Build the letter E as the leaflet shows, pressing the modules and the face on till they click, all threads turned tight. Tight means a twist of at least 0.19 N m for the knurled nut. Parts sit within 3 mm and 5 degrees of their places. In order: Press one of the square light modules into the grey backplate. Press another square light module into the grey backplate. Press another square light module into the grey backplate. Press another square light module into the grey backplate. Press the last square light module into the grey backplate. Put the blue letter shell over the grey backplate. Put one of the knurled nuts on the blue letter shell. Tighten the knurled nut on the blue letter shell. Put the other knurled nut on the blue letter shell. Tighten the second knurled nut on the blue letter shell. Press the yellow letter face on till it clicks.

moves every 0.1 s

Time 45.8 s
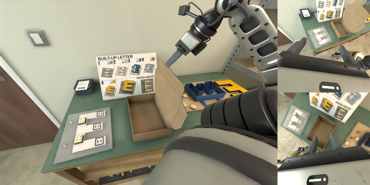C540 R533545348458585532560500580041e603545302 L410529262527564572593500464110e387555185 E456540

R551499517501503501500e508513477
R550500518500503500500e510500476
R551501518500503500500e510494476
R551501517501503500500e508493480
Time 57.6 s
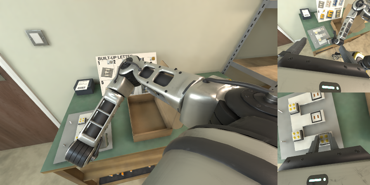C540 R451625310485581557597500525031e495544329 L410529262527564572593500464110e387555185 E456540

hold
hold
R500500500
hold
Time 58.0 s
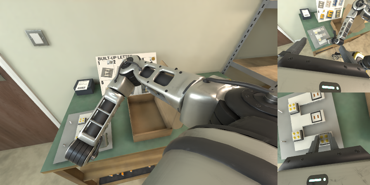C540 R451625310485581556597500525031e496544329 L410529262527564572593500464110e387555185 E456540

hold
hold
R500498500500500500513
hold
hold
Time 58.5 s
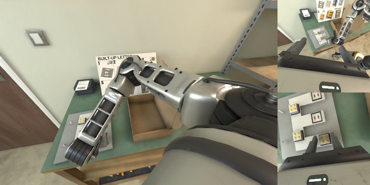C540 R450624310485581557597500525044e496544329 L410529262527564572593500464110e387555185 E456540

hold
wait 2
R500493499
R500484499
R500471500501501500500
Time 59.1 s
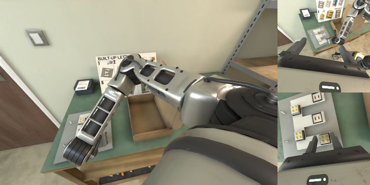C540 R450621310485581556597500525044e496542330 L410529262527564572593500464110e387555185 E456540

R501460500
R500452500501501501500e504471505
R501449502501501501500e506468503
R506449508501502500500e514468507
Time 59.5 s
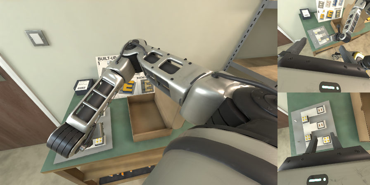C540 R451601310485580558597501524044e498530332 L410529262527564572593500464110e387555185 E456540

R511451515502502500500e522470510
R517456523e532473512
R522463528502501500500e540477513
R525468533e548481513
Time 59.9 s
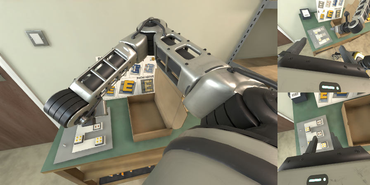C540 R458582319486579560598500522044e512518337 L410529262527564572593500464110e387555185 E456540

R528472536502501500500e553486511
R530476538e557491508
R530478538e558496504
R531479539502501500500e557500500
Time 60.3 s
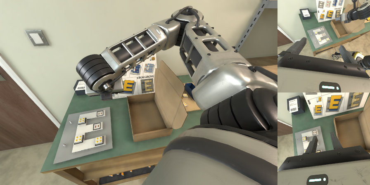C540 R469571333486578561598500521044e537514341 L410529262527564572593500464110e387555185 E456540

R532481538502501500503e557504496
R533481537502500500500e555508492
R534479536502500500500e554512489
R535478535502501500500e549513486
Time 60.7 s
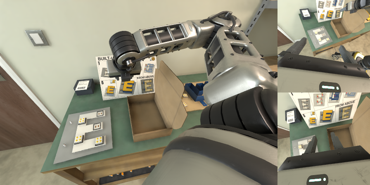C540 R483563350486576563598500521047e562517338 L410529262527564572593500464110e387555185 E456540

R536479533502501500500e545514483
R537479531502501500500
R539479529502501500500
R541479527502501500500
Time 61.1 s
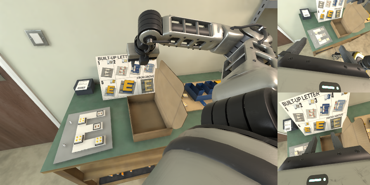C540 R502552365487575565598500520047e580525330 L410529262527564572593500464110e387555185 E456540

R543479525502501500500
R545481523502502500500
R546482521
R547484518501502500500
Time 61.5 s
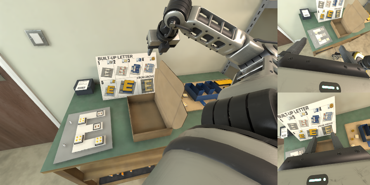C540 R519544374487573567598500518047e591534321 L410529262527564572593500464110e387555185 E456540

R545487515502502500500
R529493508
R510498503
hold
